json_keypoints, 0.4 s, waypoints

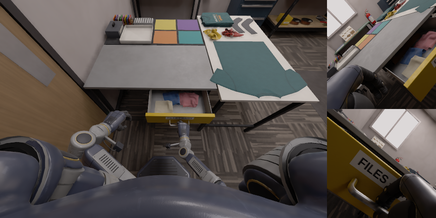R 405 -114 659, 57 -1 -82, 82 0 57, 0, tips 16 40 123, 23 52 124, 8 50 124, -10 42 56, -22 42 51. L 325 190 893, 24 -8 -97, -91 34 -26, 27, tips 15 -26 124, 23 -68 126, 6 -68 126, -10 -40 66, -22 -39 60. Base. Head 0 60. Camera 98 -1 1431, 50 0 -87, 0 -100 0
{"right": {"points": [336.1, -113.5, 757.6, 396.4, -114.2, 653.4, 412.8, -114.3, 664.8], "thumb": [15.7, 40.5, 123.4], "index": [23.3, 52.4, 124.1], "middle": [8.2, 49.9, 124.2], "ring": [-10.1, 42.5, 56.0], "little": [-21.9, 41.9, 50.6]}, "left": {"points": [296.3, 200.6, 1008.6, 304.2, 198.4, 886.6, 346.8, 182.6, 898.7], "thumb": [15.0, -26.0, 124.1], "index": [23.5, -68.3, 125.5], "middle": [6.5, -67.7, 125.6], "ring": [-10.0, -40.1, 66.1], "little": [-21.6, -39.0, 59.6]}, "base": [0.0, 0.0, 0.000], "head": [0.002, 1.048]}

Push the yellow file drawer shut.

{"right": {"points": [370.3, -113.8, 762.1, 431.2, -114.3, 658.2, 448.0, -114.2, 670.1], "thumb": [18.8, 68.4, 109.5], "index": [20.9, 41.5, 119.4], "middle": [5.5, 40.1, 117.5], "ring": [-9.6, 41.2, 57.3], "little": [-21.5, 41.9, 50.6]}, "left": {"points": [295.9, 200.9, 1008.6, 303.5, 198.7, 886.5, 346.8, 182.7, 898.9], "middle": [6.5, -68.5, 125.3], "ring": [-10.0, -40.3, 66.4], "little": [-21.5, -39.0, 59.7]}, "base": [0.3, -0.1, 0.000], "head": [0.004, 1.047]}
